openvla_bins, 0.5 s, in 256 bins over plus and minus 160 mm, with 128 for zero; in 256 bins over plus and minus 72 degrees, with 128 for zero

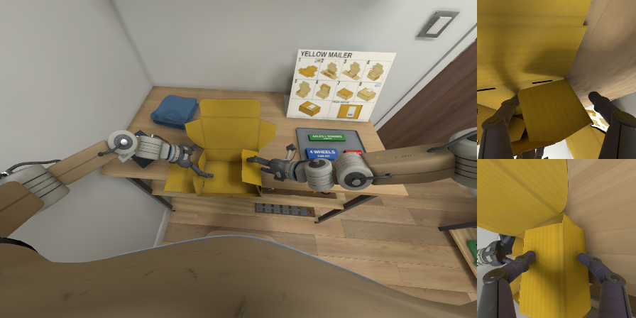R 71 22 608, -61 -8 79, 69 43 58, 68, tips 0 -42 146, 0 42 146. L -123 9 671, 68 18 70, -13 -92 37, 106, tips 0 60 145, 0 -62 147. Base. Head 5 57. Camera 600, 0 -54 -84

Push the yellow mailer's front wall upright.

128 128 128 128 128 128 131 128 128 129 128 128 128 77 145 111 114 147 129 207 128 124 129 128 142 130 128 128 128 128 128
